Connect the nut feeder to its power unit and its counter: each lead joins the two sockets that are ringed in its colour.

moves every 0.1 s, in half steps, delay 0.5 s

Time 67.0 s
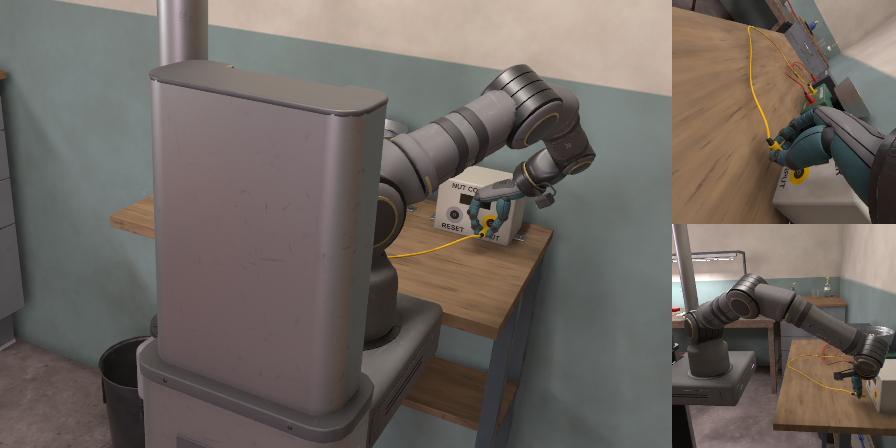C523 R579632559497599513411492545008t513530605i518551606m503550605e565556485

R504496507506488498500
R508496514505486496500
R509496518505488496500
R510498520i499491497m500494497
R509498518
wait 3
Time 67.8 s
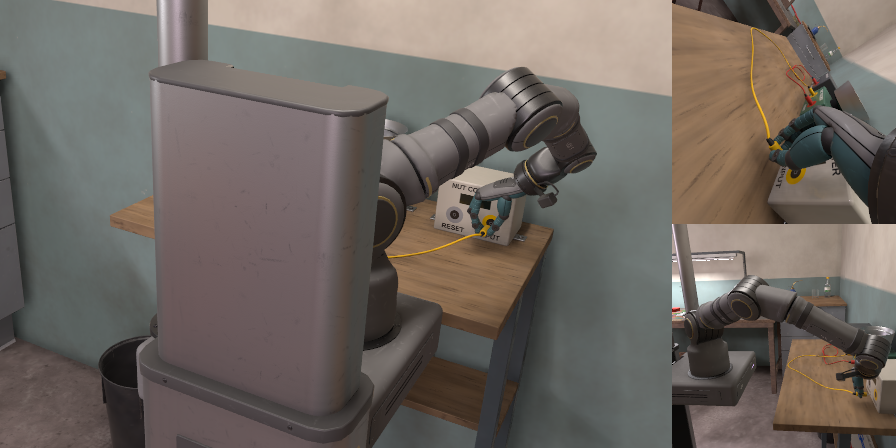C523 R580631560497599515409491540008t513530605i518551606m503550605e565557486

hold
R498498492
R493498483
R488500474
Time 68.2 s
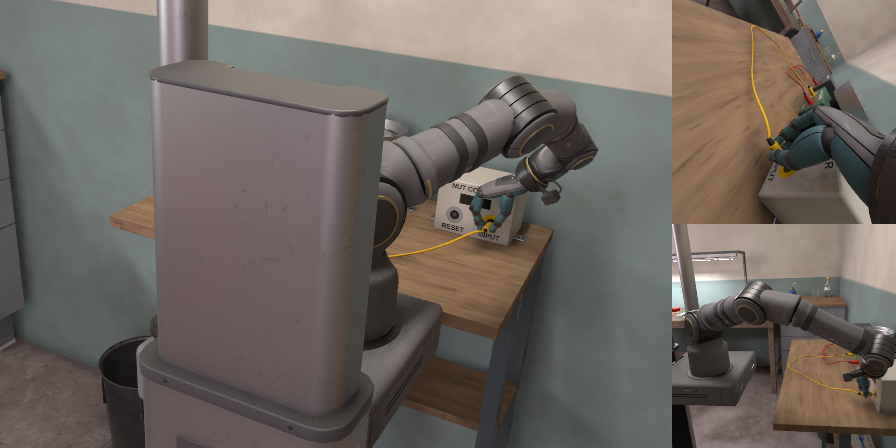C523 R581631563498599516408492537007t513530605i517551606m503550605e565560489

R486500473
R490500480
hold
hold
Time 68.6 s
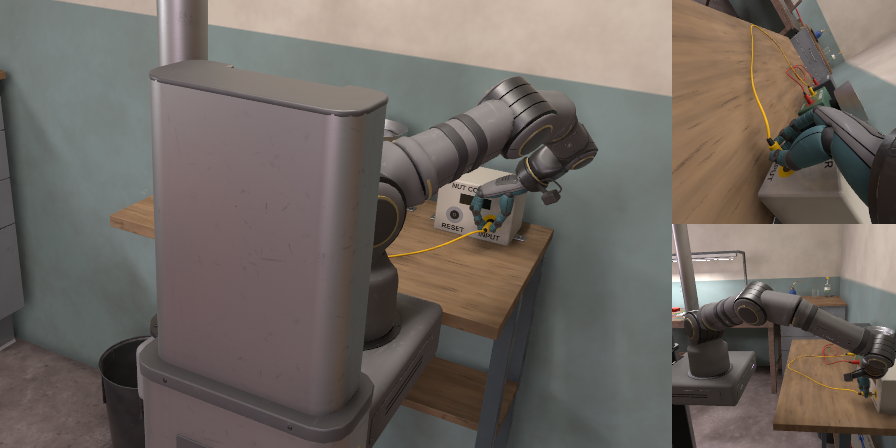C523 R581631563498599516408492537007t513530605i517551606m503550605e565560489

hold
hold
hold
hold
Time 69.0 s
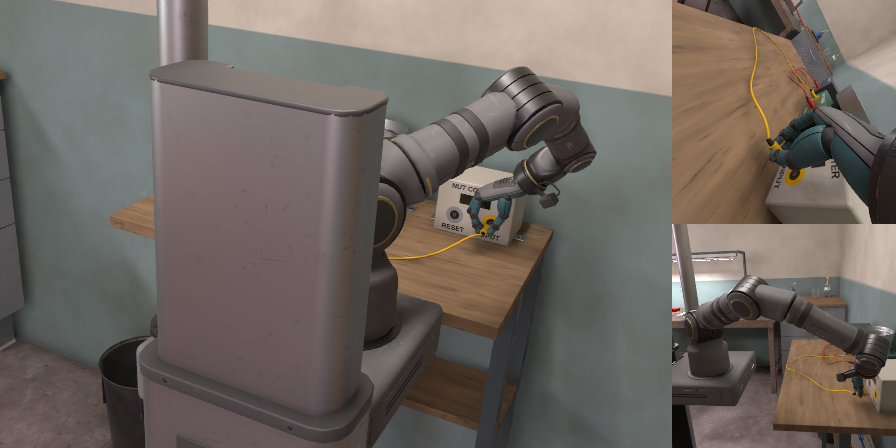C523 R579631559498599517408492537007t513530605i517551606m503550605e565556485

R508500512499498502500
R514500525497496503500
R515500531
R512500526496498501500
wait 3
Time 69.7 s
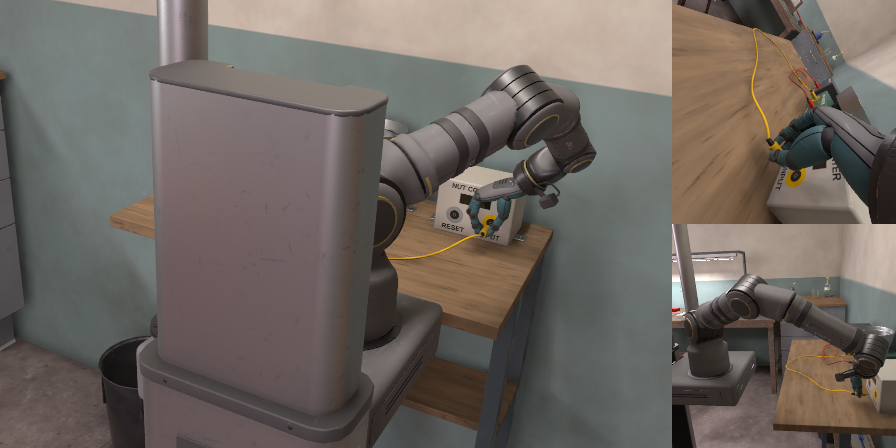C523 R579631559498599516408492537007t513530605i517551606m503550605e565556485

hold
R504500507
R505500511m501495499
hold
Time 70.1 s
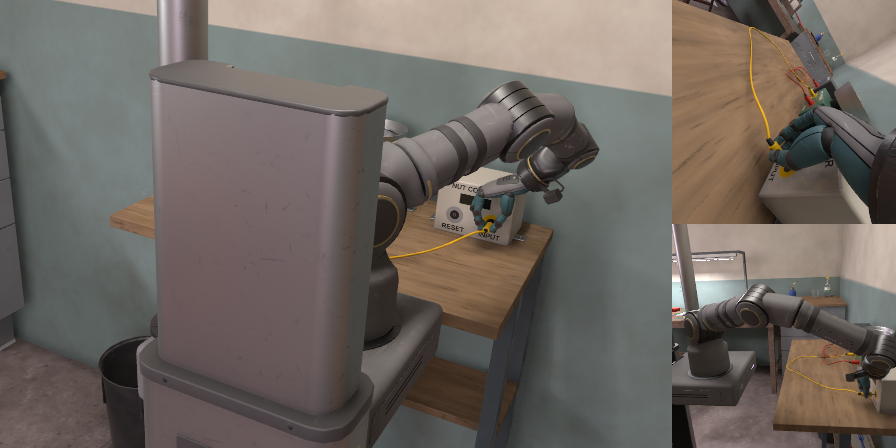C523 R581631563496599514407491536007t513530605i517551606m503550605e565562490

hold
hold
hold
Rt500506498i500496499m500498499
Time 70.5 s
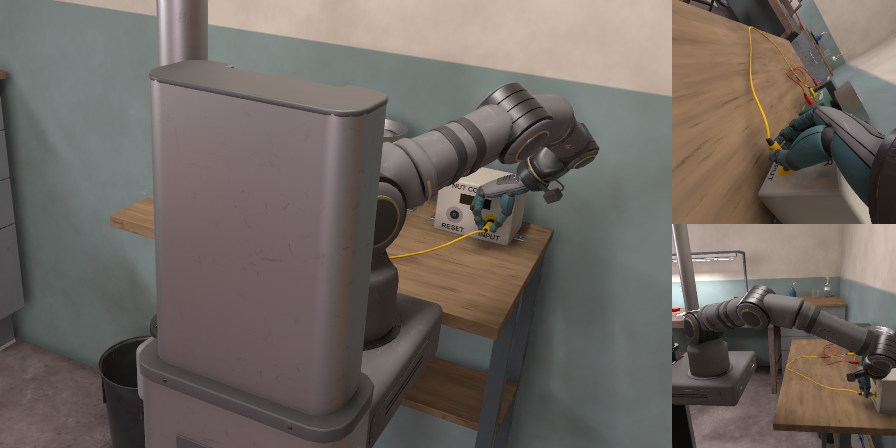C523 R582631564496599514407491536007t513530605i517551606m503550605e565563491

Rt499500500i500499500m500499500
Rt500499500i500501500m500501500
Rt500499500i500502500m500502500
Rt500498500i500502500m500503500
Rt500497500i500503500m500503500
Rt500493500i500506500m500506500
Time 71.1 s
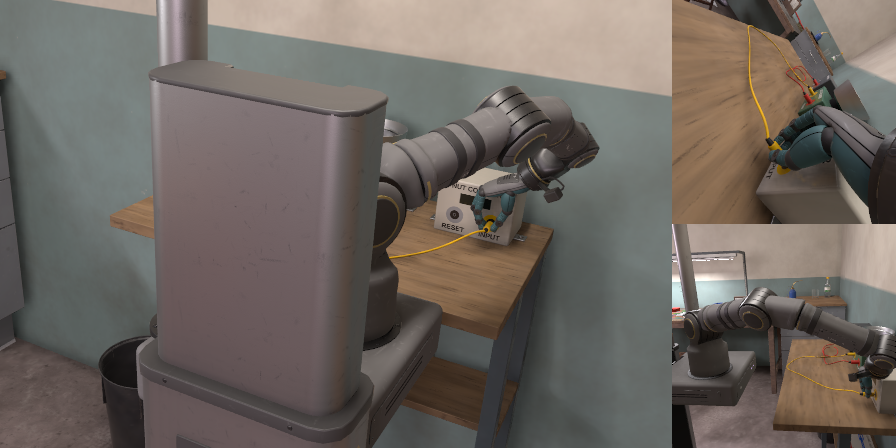C523 R582631565496599514407491536008t513530605i518551606m504550606e565564492

Ri500504500
hold
hold
Ri500500499
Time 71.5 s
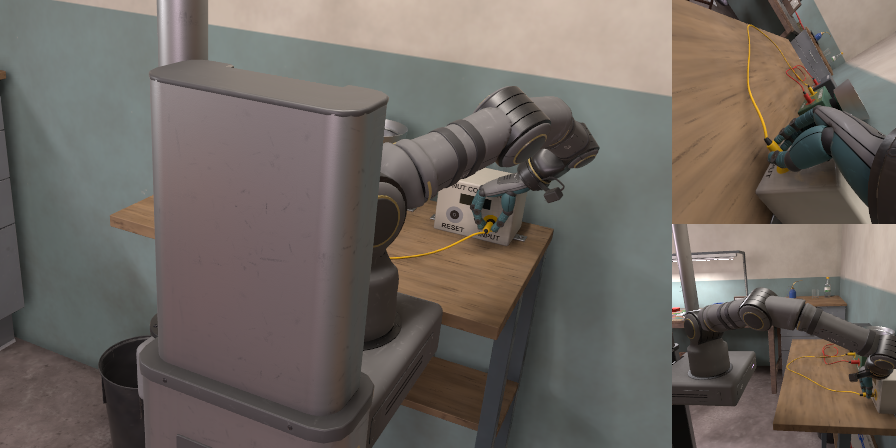C523 R582631565496599514407491536013t513527605i518553606m504552606e565564492

hold
hold
hold
hold
hold
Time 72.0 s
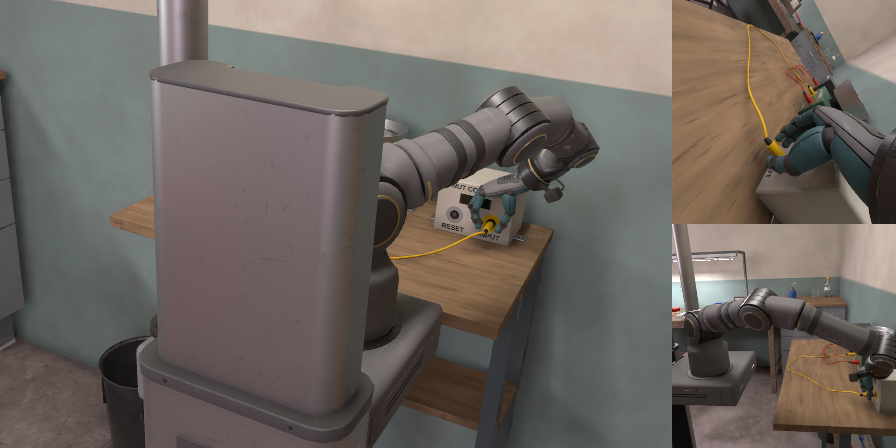C523 R582631565496599514407491536024t513521605i518557605m504558606e565564492

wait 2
R499500498504502499500
R499502496508502498500
R498504494509504495500
R498504494509504495500
R496504495510504497500
R496504495510502497500
R498504494510502497500
R498504494510502497500
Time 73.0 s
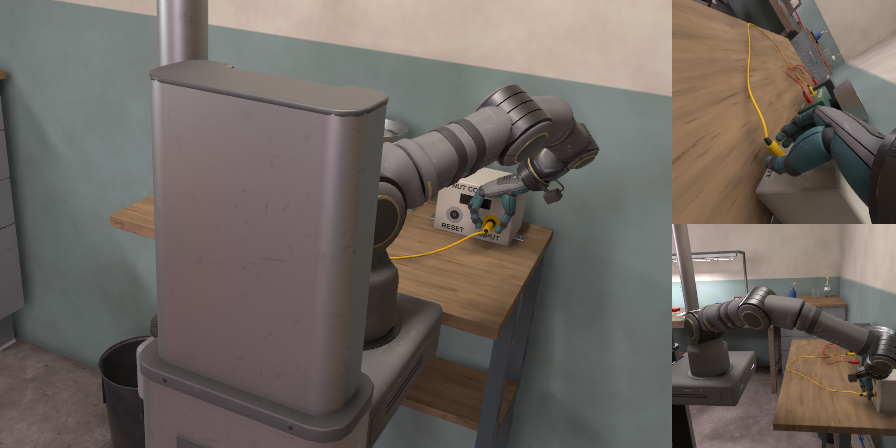C523 R582632565497599516407491536024t513521605i518557605m504558606e565563491

hold
R499500498504502499500
hold
hold
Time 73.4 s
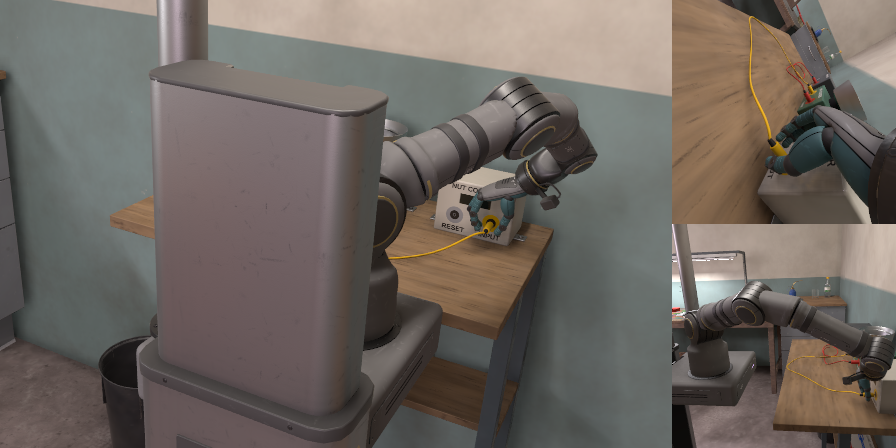C523 R582632564499598521408491538024t513521605i518557605m504558606e566560487

hold
R498500501500502500500
R496500501500504500500
R496500499500506500500
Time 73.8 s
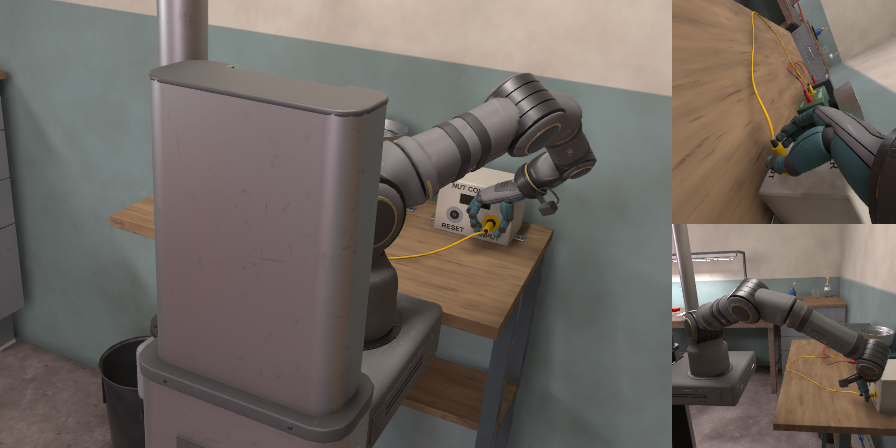C523 R581633563501597525408491538024t513521605i518557605m504558606e566558485

R496500501500508500500
hold
hold
hold
Rt500504499i500498500m499496499
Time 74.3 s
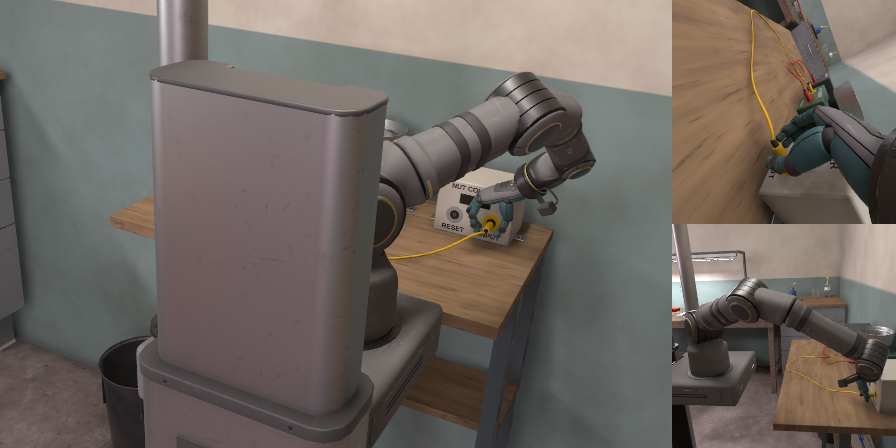C523 R581633563502597525409491540024t513521605i518557605m504558606e566558485

Rt500506499i500496500m499494499
Rt500506500
Ri500496500m500495500
Rt500503500i500496500m500496500
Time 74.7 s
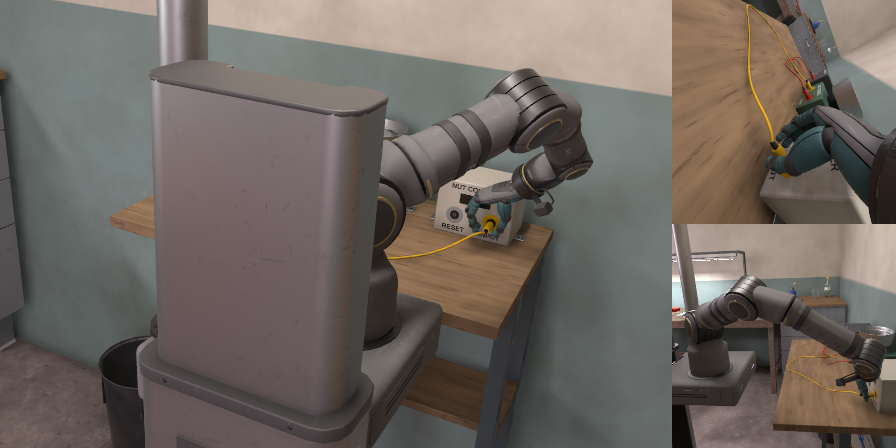C523 R581633564502597525410491543024t513521605i518557605m504558606e566557484

Rt499505500i500496500m500496500
Ri500496500m501500500
Rt499500500i500496500
Rt500504498i500499499m500498499
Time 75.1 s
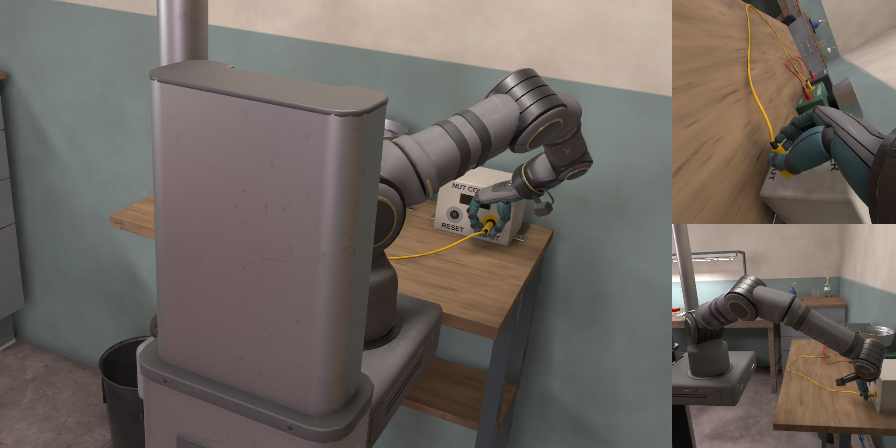C523 R581633564502597525410491543014t513526604i518554605m503552605e566557484

Rt501512496i500495498m500495498
Rt502519493i499491496m500493498
Rt502520493i499489496
Rt502518493m500493497
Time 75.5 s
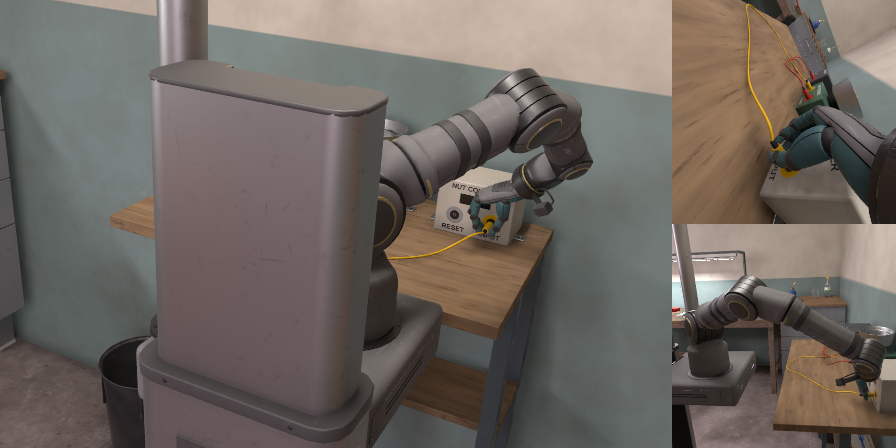C523 R581633564502597525410491543010t513528605i518550605m503551605e566557484

Rt501512496i500492497m500494497
hold
R502498499496500501500
R502496499492500502500
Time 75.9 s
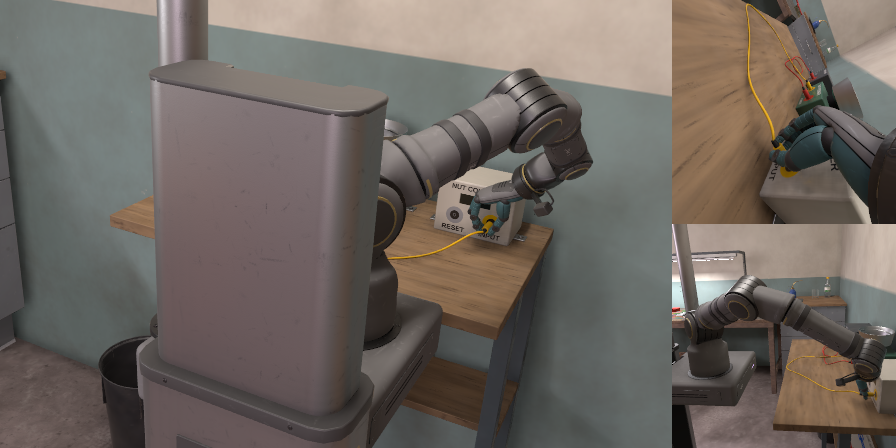C523 R581633564502597525410491543007t513531604i518550605m503550605e566557484

R500496500491500505500
R501496502489500505500
R501494502489500505500
R501494502489500505500
R501496502489500505500
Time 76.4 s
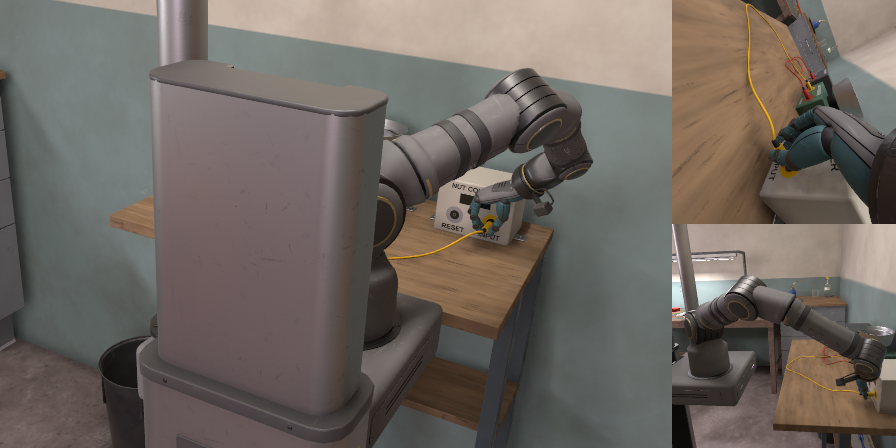C523 R581633564502597525410491543007t513531604i518550605m503550605e566557484

R500496500491500505500
R500496500492500502500
R500498500496500501500
hold
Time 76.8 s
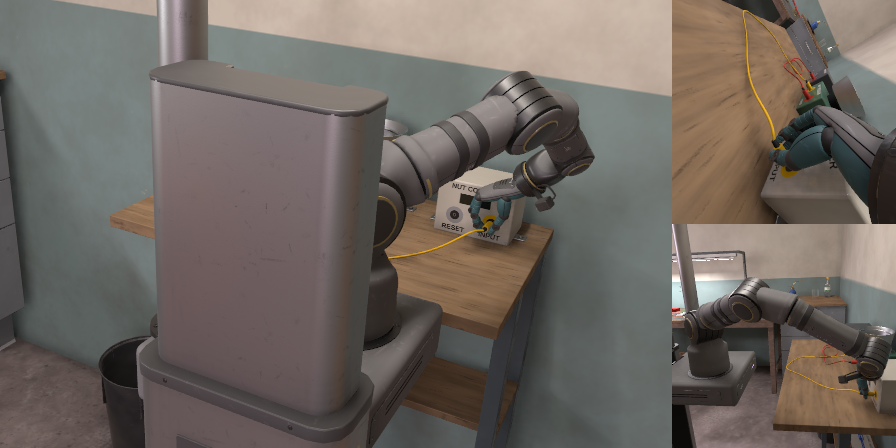C523 R581633564500598519410491543007t513531604i518550605m503550605e565558486

hold
hold
R502498501t501518493i499488496m501492497
R503498503500498500500t502521491i499486495m501491496
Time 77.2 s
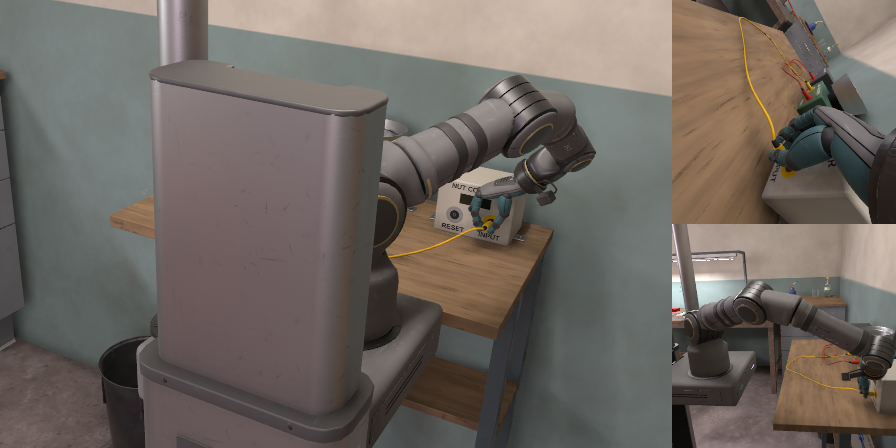C523 R581632564497599514410491543007t513531604i518550605m503550605e565560489

R504500505t502522490i499486494m501490496
R506500507500496500500t502524489i498485493
R507500508t502526488i497483492m500489495
R507498510502496499500t502528485i498481491m500488494
R508498512t502529484i500480490m500487493
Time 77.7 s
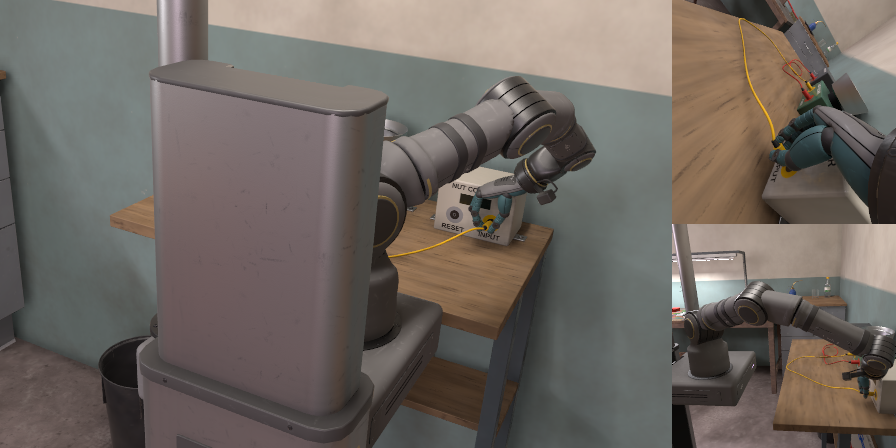C523 R581632564497599513410491543006t513531604i518549605m503550605e565560489

R510496514502498499500t502528485
R509496516502498499500t501527485m501487494
R508496514502498499500
R509496516502498499500t498527486
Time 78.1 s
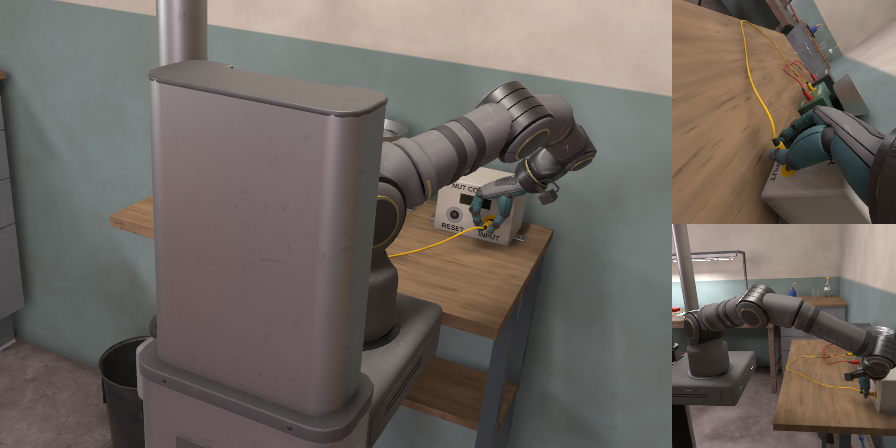C523 R581632564496599512409491541004t514532604i514549605m503550605e565562491

R511496516502498499500
R511496517t500528484i498481491m500489495
R511496517501498498500
hold
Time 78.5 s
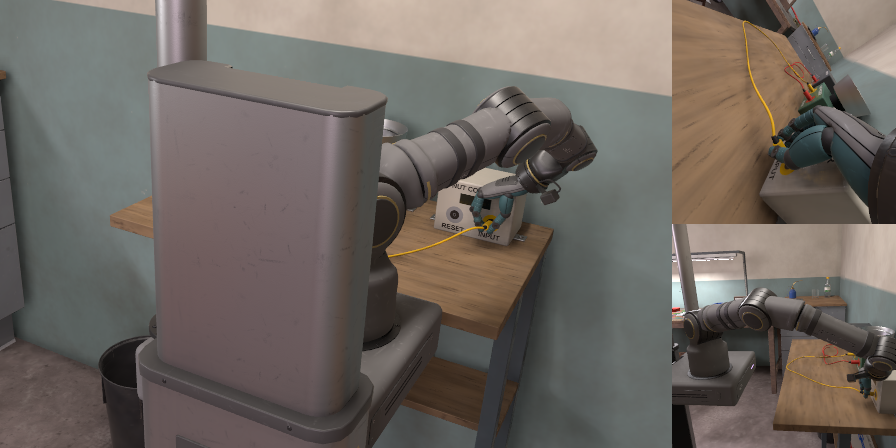C523 R582633565496599513408491539003t517533603i519549605m503549605e565565492

hold
hold
hold
R502496506t498513494i501490496m501494497
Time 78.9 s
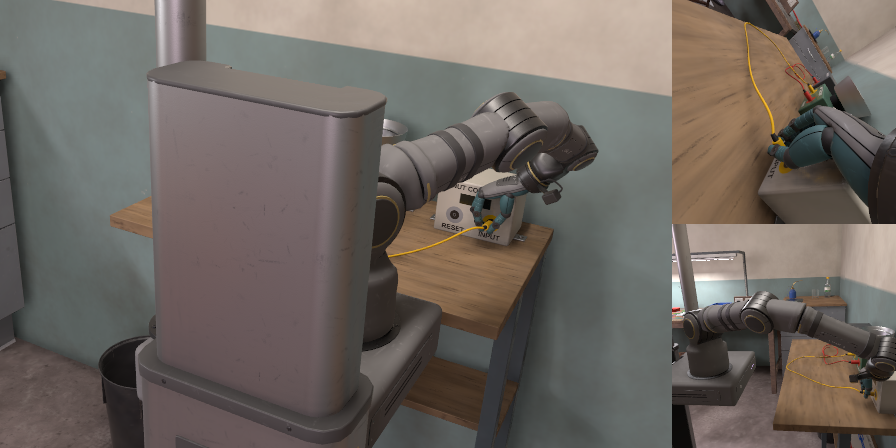C523 R582633565495599513408491538002t519535603i517549605m503549605e564567493

R499500498t500499500i500499500m500499500
R497500497i500501500m500501500
Rt500499500i500502500m500502500
R496498495504498499500t500499500i500502500m500503500
R498498492509494495500t500498500i499503500m500503500
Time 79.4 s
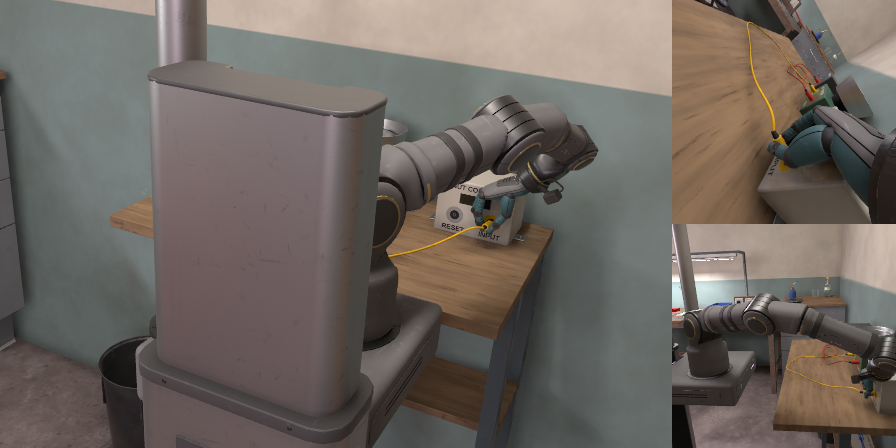C523 R582633566496599512407492536000t521536602i515549605m503549605e564568494

R495498491512490492500t496490501i500507500m500506500
R495498491514488490500t494488501i502506500
R495498491514488490500t494491501i503503500
R497498490516488489500t495495501
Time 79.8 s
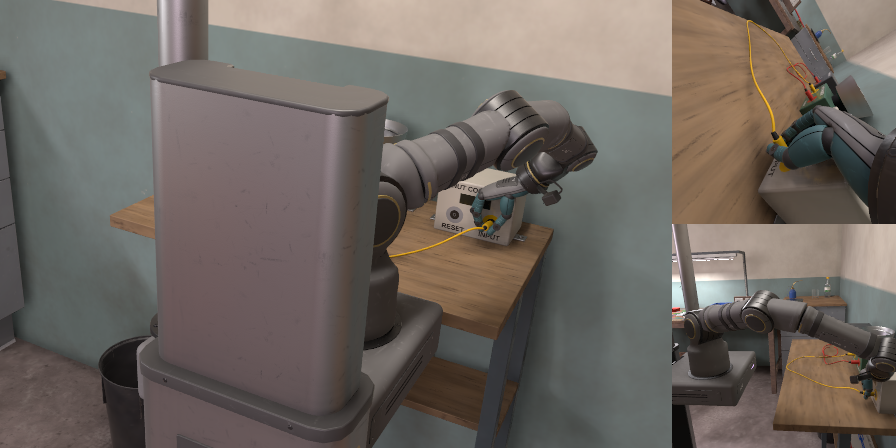C523 R582633566497599513407492537004t521534603i515551605m503551605e564566493

R497498490514488492500m501501500
R497498490514488492500
R495500491514488492500i501500500
R495500491516488491500
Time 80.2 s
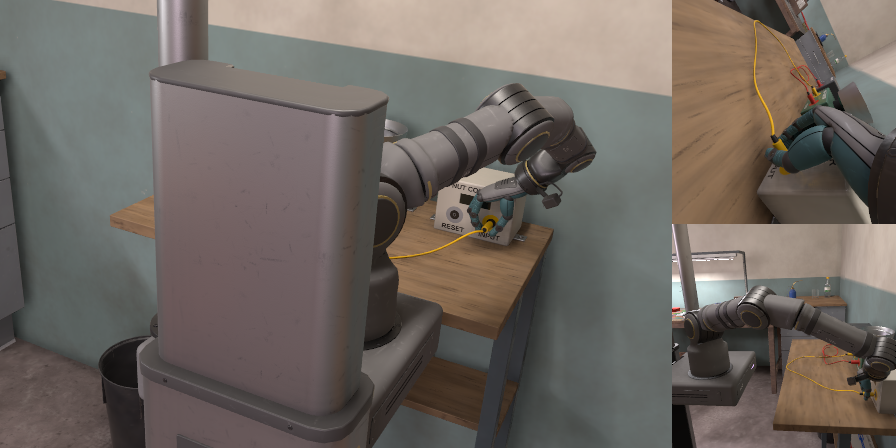C523 R582633565499598519406493532018t518526604i515557605m503556605e565563490

R497500490516486491500
R497500490517486493500
R497498490517486493500
R497498490517488493500
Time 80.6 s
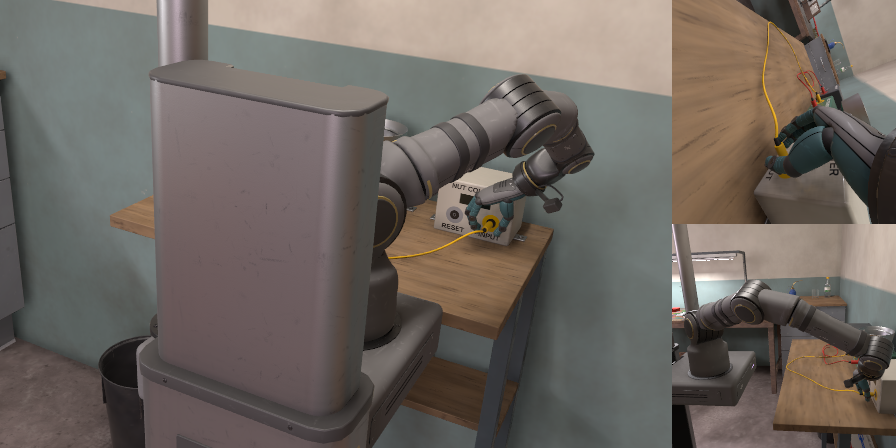C523 R581633563503596527403496525024t513521605i517557605m503558605e566559487

R497498490515488494500
R497500490515486494500i500501501
R497500490515486494500
R497500490517486495500
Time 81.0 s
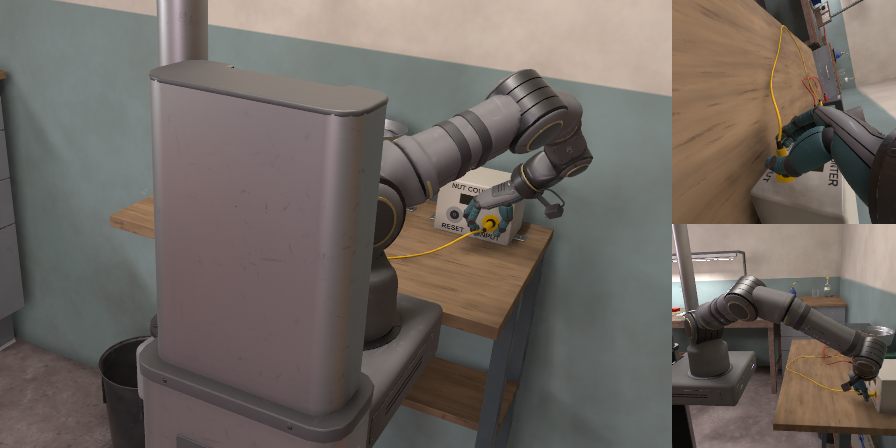C523 R581633562506593536402499517024t513521605i518557605m504558605e566557483

R497500490515488495500
R498500492513488496500
R498500494510492497500
Ri500500499
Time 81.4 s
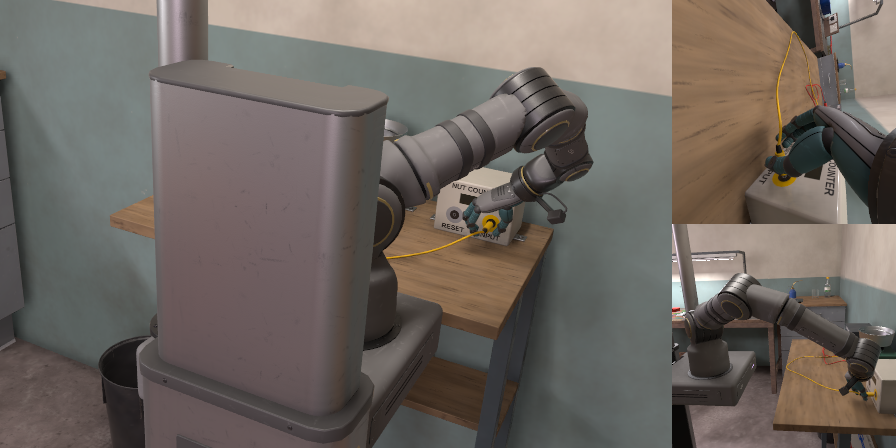C523 R580633561506589545401502510024t513521605i518557605m504558605e567555480

hold
hold
hold
hold
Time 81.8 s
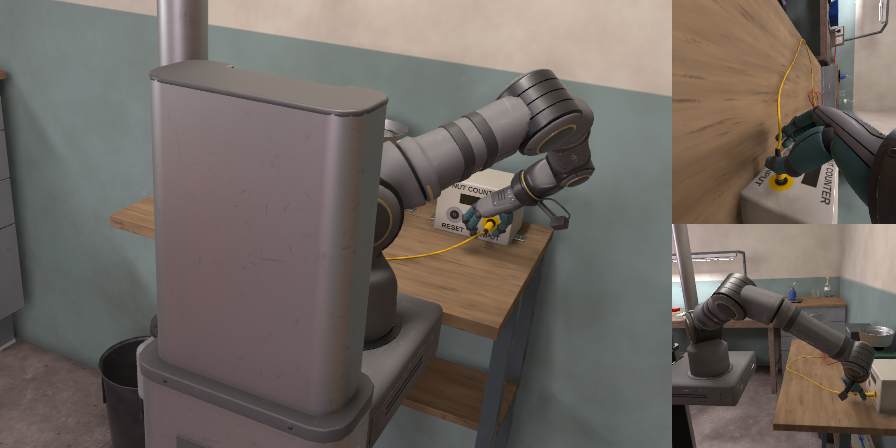C523 R580633560505584553400504503024t513521605i518558606m504558605e569555476

R500498500
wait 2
R502500499
R504502499t499503500i500499501m500497500
Rt499505500i500496501m500495500
Rt500505500i500495500m500495500
Rt500505500i500493500m500494500
R502500499t500505500i500492499m500494500
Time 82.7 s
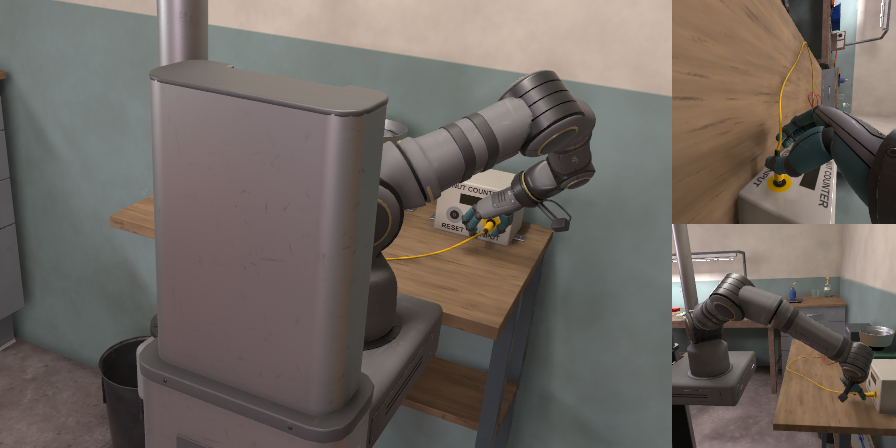C523 R580633559505583555400505501024t513521605i518558605m504558605e569555476

Rt500505500m500494500
Rt500505500i500492499m500494500
Rt500505500m500494500
Rt500500499i500493500m500494500
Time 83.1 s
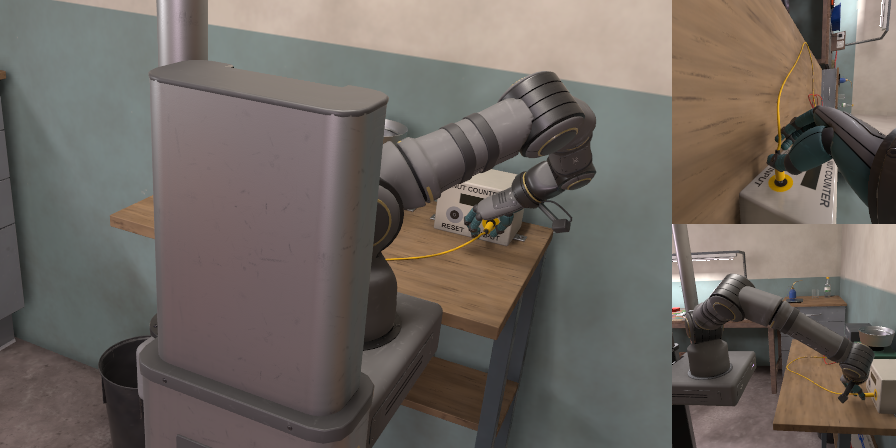C523 R580633559505583555400505501016t513525605i518555606m504553606e569556476

Rt500500499i499497499m500494499
Rt500509497i499493497m500497498
Rt502522492i498486493m500494495
Rt504532485i498480490m501490494
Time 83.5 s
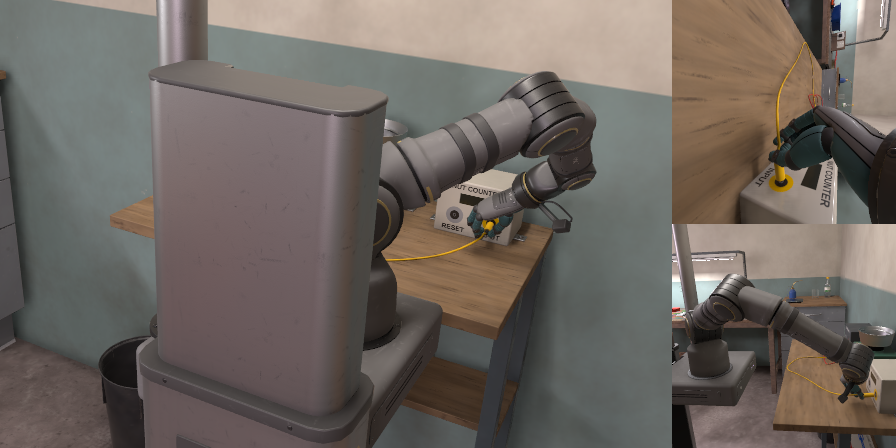C523 R580633559505583555400505501005t513530605i518550606m504546606e569556476

Rt503528487i499483492m501491495
Rt502527487
Rt502528485i499485492m497490494
Rt502529485
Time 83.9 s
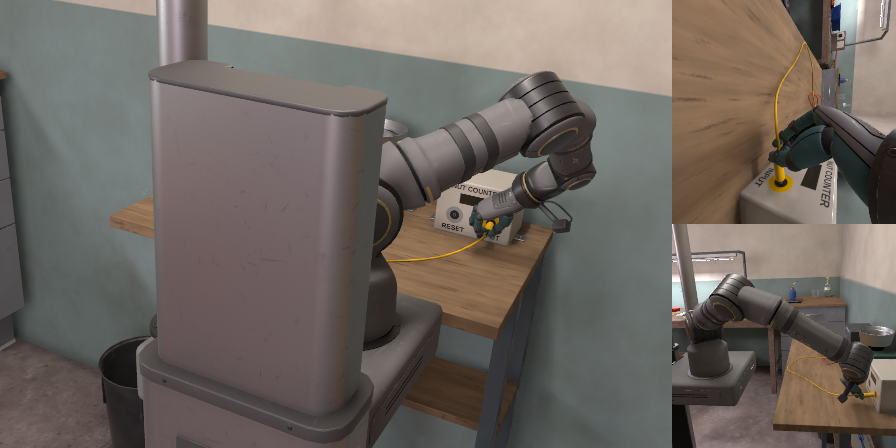C523 R580633559505583555400505501002t513530604i518546605m504543606e569555476

R501498502t502529484m500489494
R502496506t502529484i500483491
R505496509
R508496512
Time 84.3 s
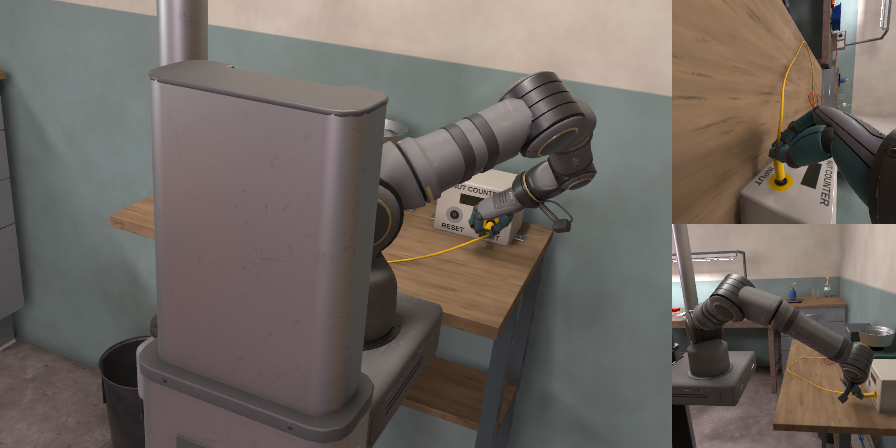C523 R580633559505583555400505501000t515533604i517542604m506544605e569556476

R508498514
R511500516
R511500516
R511500516
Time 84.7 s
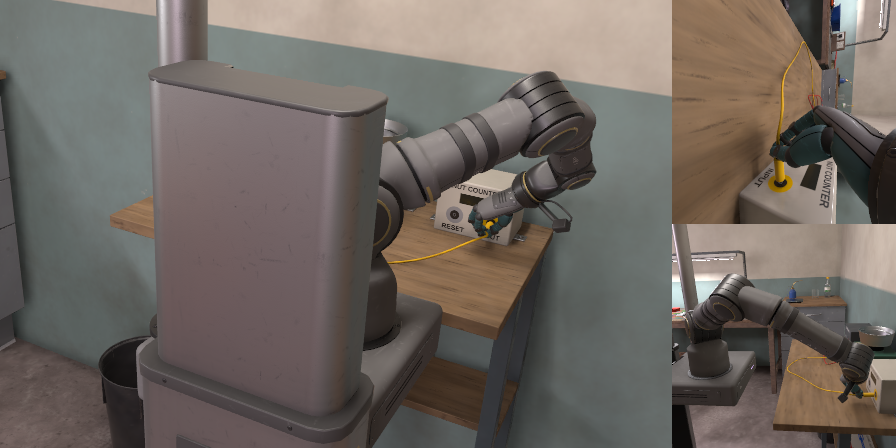C523 R580633559504583555400505501000t515535604i516542604m501543605e569555476

R511500516
R513500517
hold
R511500517
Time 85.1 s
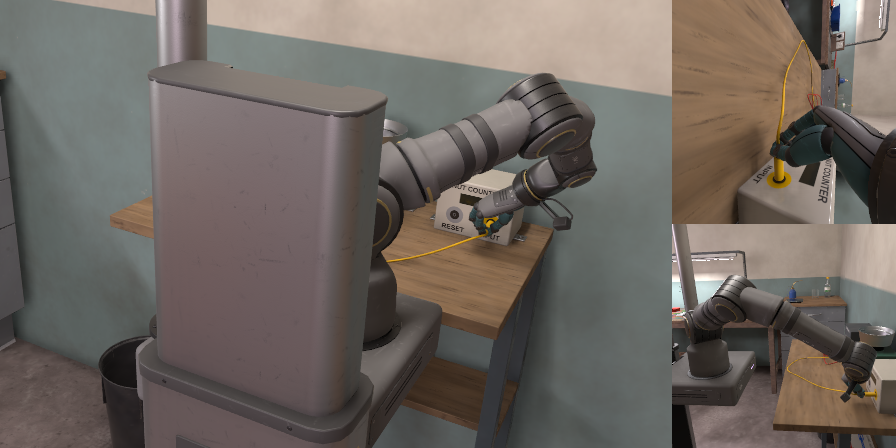C523 R580633560504583555400505501000t515536604i517543604m501544605e569556477

hold
hold
hold
R508500512i499481490
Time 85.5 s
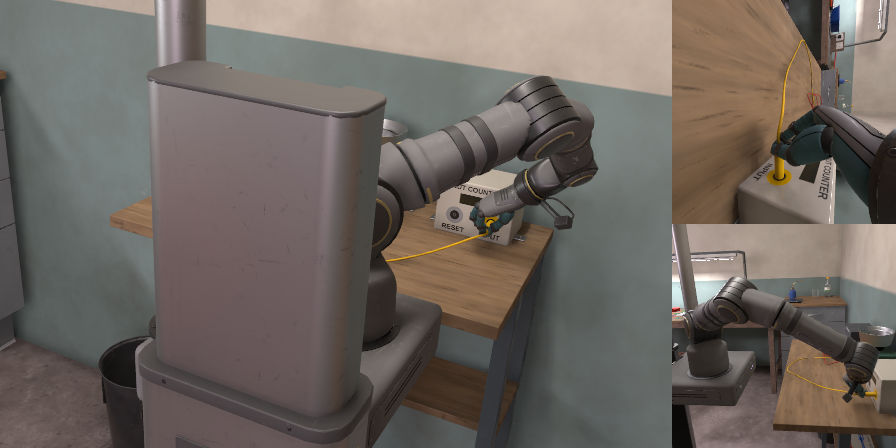C523 R581633561504584555400504500000t516538603i517543604m501545606e569557478

R505500509
R502500506
R501500502
R498500499
R496500495
hold
R497500497m504487493
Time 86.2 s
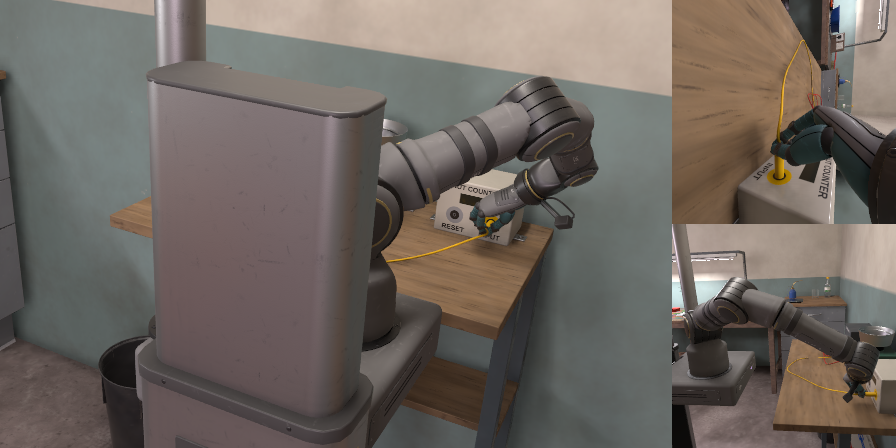C523 R581632561504583555400505500000t516539603i518543604m501546606e569557478

hold
hold
hold
Rt500517491i498488494m503492495
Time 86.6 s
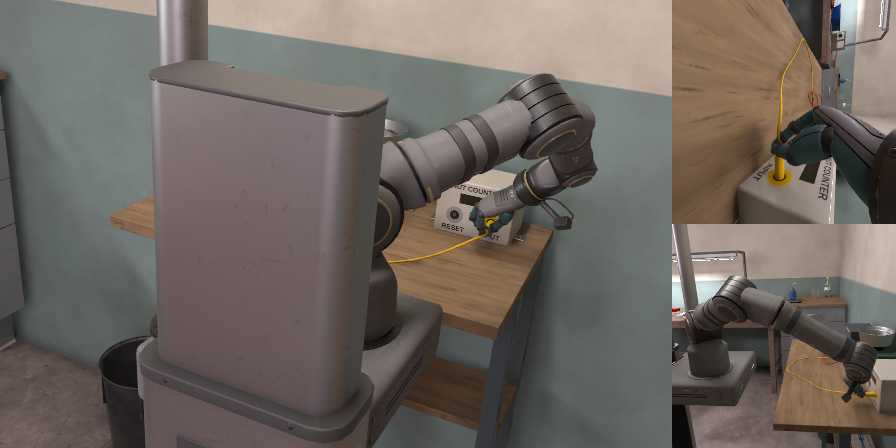C523 R581633561505583555400505501000t515538603i518544605m500545606e569556477

Rt499499499i499501499m502501498
Rt498487501i501509500m502510500
Rt497484502i502511501m502511500
Rt497484502i502509501m501511501
Rt499493501i500504500m501504500
Rt500499500
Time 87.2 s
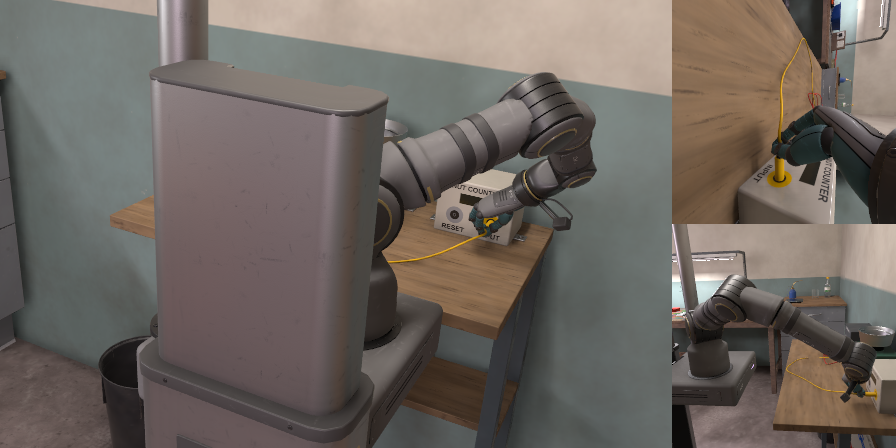C523 R580633560505583555400505501000t515538603i516545605m501545606e569556476

Rm500499500
Rm500499500
hold
hold
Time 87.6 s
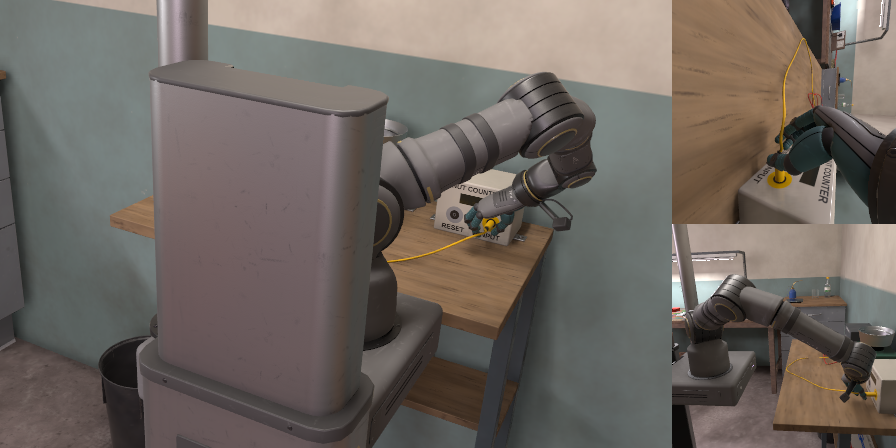C523 R580633560505583555400505501020t513523605i518555606m503556605e569556476

R495484485t500498500i500502500m500502500e493478492
R492470467498500501500
R493456448488500501500
R499452440478500502500
R503454441466500504500
R509460445457502504500
R512464449453502503500
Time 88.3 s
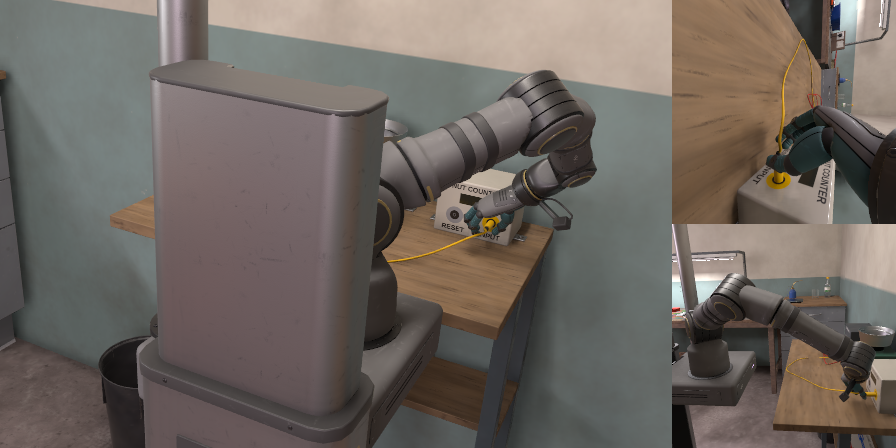C523 R580632559505583555400505501021t513523605i517556605m503556605e569555476

R513468452451502504500
R513468452451500504500
R514470454451500504500
R511474461459500504500
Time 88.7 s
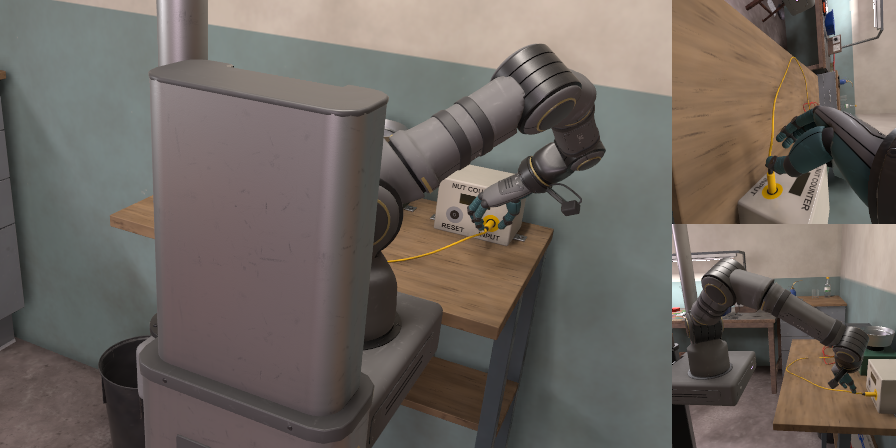C523 R580624549504590544400504501023t513521605i517557605m503557605e565547473

R509480468468500503500
R504488480480500502500
hold
hold
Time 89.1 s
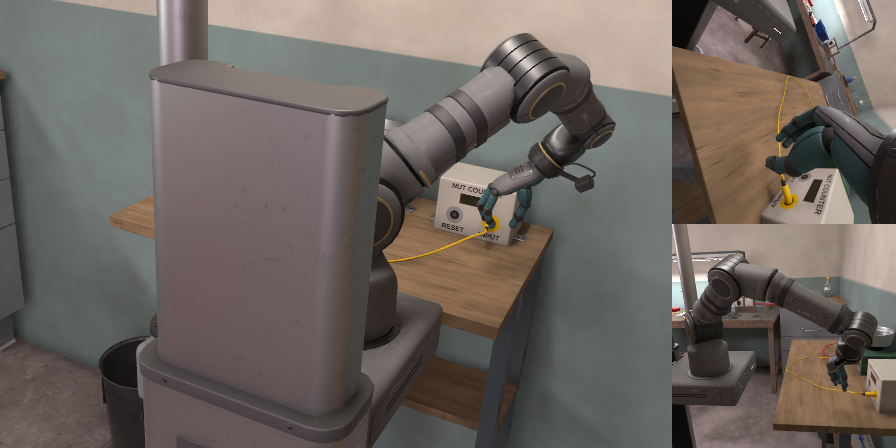C523 R582619540502598518400502501023t513521605i517557605m503557605e562545476

hold
hold
hold
hold
